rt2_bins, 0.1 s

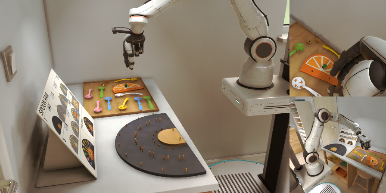R 642 -223 180, 1 0 -100, 11 -99 0, 19, tips 21 46 176, 34 86 178, 9 87 177, -14 57 94, -30 55 85. Base. Camera 732 1252 627, -10 -91 -39, -99 12 -2

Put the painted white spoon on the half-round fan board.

0 128 128 122 128 128 128 219 128 128 128 128 128 128 128 128 128 128 128 128 128 128 128 128 128 128
